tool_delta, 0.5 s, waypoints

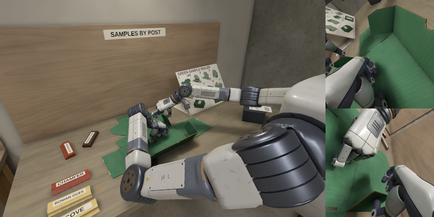R -30 457 831, -22 93 29, -95 -14 -26, 29, tips 16 16 107, 16 77 108, 6 44 74, -10 41 66, -21 39 59. L -40 512 689, -3 100 0, -77 -2 -64, 24, tips 13 -20 106, 17 -74 105, 6 -44 73, -10 -41 65, -21 -39 58. Base. Camera 508, -2 43 90, 100 5 0

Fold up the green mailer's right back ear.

R527537549504498512499t500500500i500500500m500500500r500500500l500500500 L501502521500502500503t504502501i499499503m500500500r500500500l501500499 B500500500
